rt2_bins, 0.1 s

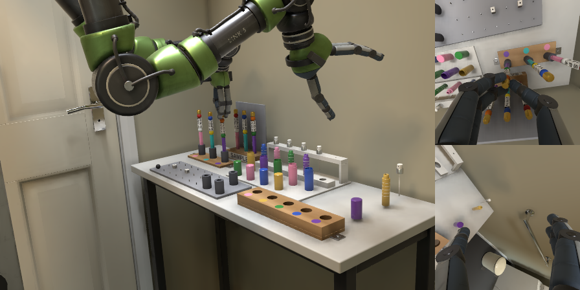R 578 -349 300, 78 -24 -58, 47 -39 79, 126, tips 0 -75 146, 12 74 147, -12 74 147. L 653 224 169, 0 -1 -100, 27 96 -1, 1, tips 0 10 145, 12 -10 146, -12 -5 145. Base. Camera -174 -952 416, 55 80 -24, 81 -58 -7

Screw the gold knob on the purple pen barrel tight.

0 128 128 128 128 128 128 0 128 128 128 128 128 128 128 128 128 128 128 128 128 128 89 254 128 128 128 128 128 128 128 128 128 128 128 128
